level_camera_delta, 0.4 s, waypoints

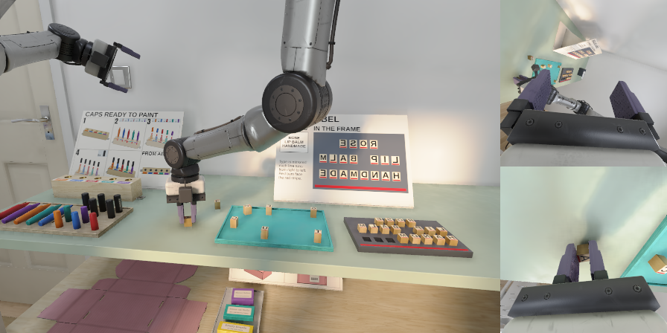R -165 325 681, 0 100 0, 98 0 20, 19. L -350 -44 862, 85 42 31, 40 -91 12, 94. Base. Camera 1151, 0 27 96, 100 0 0

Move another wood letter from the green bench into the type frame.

R511463497500500500490 L500500500 B500500500
